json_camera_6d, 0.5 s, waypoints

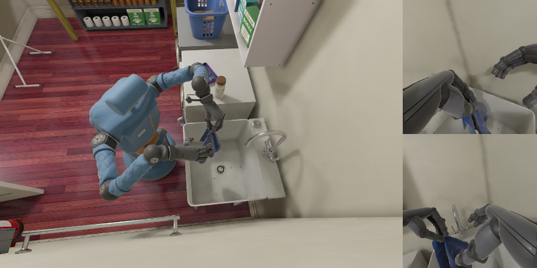R -5 43 823, 46 -31 83, 86 37 -34, 75, tips 17 0 124, 28 92 125, 6 92 125, -17 92 121. L 55 -24 878, -9 78 62, -86 -38 35, 0, tips 16 -35 124, 24 -50 125, 6 -53 125, -13 -48 121. Camera 2001, 3 -43 -90
{"right": {"position": [-0.005, 0.043, 0.823], "rotation": [0.207, -0.876, -0.436, 0.862, 0.374, -0.342], "gripper": 0.075, "thumb": [0.017, 0.000, 0.124], "index": [0.028, 0.092, 0.125], "middle": [0.006, 0.092, 0.125], "ring": [-0.017, 0.092, 0.121]}, "left": {"position": [0.055, -0.024, 0.878], "rotation": [-0.507, 0.500, -0.702, -0.857, -0.378, 0.349], "gripper": 0.000, "thumb": [0.016, -0.035, 0.124], "index": [0.024, -0.050, 0.125], "middle": [0.006, -0.053, 0.125], "ring": [-0.013, -0.048, 0.121]}}

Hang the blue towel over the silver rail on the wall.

{"right": {"position": [0.036, 0.017, 0.889], "rotation": [0.208, -0.876, -0.436, 0.862, 0.375, -0.341], "gripper": 0.063, "thumb": [0.017, 0.004, 0.124], "index": [0.027, 0.083, 0.125], "middle": [0.006, 0.083, 0.125], "ring": [-0.016, 0.083, 0.121]}, "left": {"position": [0.055, -0.024, 0.878], "rotation": [-0.507, 0.500, -0.702, -0.857, -0.379, 0.349], "gripper": 0.000, "thumb": [0.017, -0.042, 0.122], "index": [0.023, -0.046, 0.123], "middle": [0.006, -0.049, 0.124], "ring": [-0.012, -0.047, 0.121]}}
